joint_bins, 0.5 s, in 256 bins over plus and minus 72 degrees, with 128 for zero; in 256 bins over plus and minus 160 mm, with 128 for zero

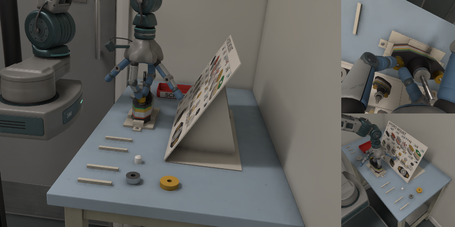R joints -88 104 6 122 0 52 -81, 363 81 104, 0 0 -100, 43 90 0, 11, tips 0 -16 158, 124 0 138, 0 14 158, -124 0 138. Torso joints 594. Base. Camera 476 -888 430, -2 93 -37, 100 5 7

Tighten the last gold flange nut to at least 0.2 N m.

136 121 124 133 128 127 223 0 128 133 126 126 128 130 128 121 125 130 128 130 128 128 128 128
